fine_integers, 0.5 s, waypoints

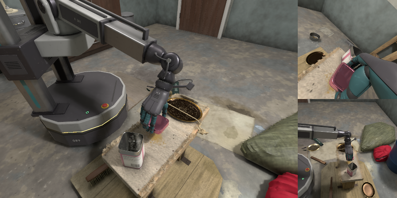R 491 -512 93, -1 -1 -100, -64 -77 1, 77, tips 15 0 122, 22 92 122, 4 92 123, -12 90 120, -28 85 106. Camera 452 -912 549, 2 77 -64, 100 -5 -2
49137,-51187,9273,29455,-10633,-45,7721,1542,-47,12242,2151,9151,12201,416,9196,12285,-1243,8999,11961,-2810,8495,10556

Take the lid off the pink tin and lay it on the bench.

49277,-51049,1966,29108,-11706,-96,6218,1540,1719,12213,2033,7818,12306,403,9031,12272,-1234,8864,11967,-2816,8477,10561
